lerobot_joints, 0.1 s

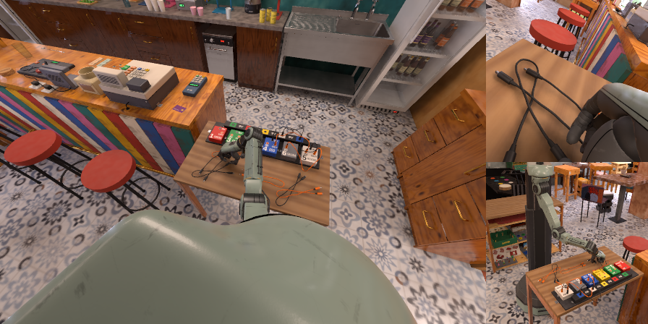R joints -35 28 72 38 -92 -62, 452 431 15, -17 -5 -98, -25 97 0, 10, tips 22 35 128, 23 78 130, 8 52 90, -13 48 80. Torso joints 669. Base. Head 38 57. Camera 86 43 817, 44 33 -84, 61 -79 0
{"j1.pos": -35.4, "j2.pos": 27.5, "j3.pos": 71.7, "j4.pos": 37.5, "j5.pos": -92.4, "j6.pos": -61.7, "grip.pos": 9, "thumb_x.pos": 22.2, "thumb_y.pos": 35.3, "thumb_z.pos": 128.2, "index_x.pos": 23.5, "index_y.pos": 77.6, "index_z.pos": 130.3, "middle_x.pos": 8.0, "middle_y.pos": 52.1, "middle_z.pos": 89.5, "ring_x.pos": -13.3, "ring_y.pos": 48.3, "ring_z.pos": 79.8, "t1.pos": 669.3, "forward.pos": 0.0, "left.pos": 0.0, "turn_left.pos": 0.0, "pan.pos": 37.5, "tilt.pos": 56.6}

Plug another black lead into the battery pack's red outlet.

{"j1.pos": -35.1, "j2.pos": 24.5, "j3.pos": 80.0, "j4.pos": 36.7, "j5.pos": -92.3, "j6.pos": -51.5, "grip.pos": 9, "thumb_x.pos": 22.4, "thumb_y.pos": 35.6, "thumb_z.pos": 128.3, "index_x.pos": 23.5, "index_y.pos": 77.1, "index_z.pos": 130.2, "middle_x.pos": 8.0, "middle_y.pos": 51.5, "middle_z.pos": 89.1, "ring_x.pos": -13.3, "ring_y.pos": 48.4, "ring_z.pos": 80.0, "t1.pos": 669.3, "forward.pos": 0.0, "left.pos": 0.0, "turn_left.pos": 0.0, "pan.pos": 37.4, "tilt.pos": 56.6}
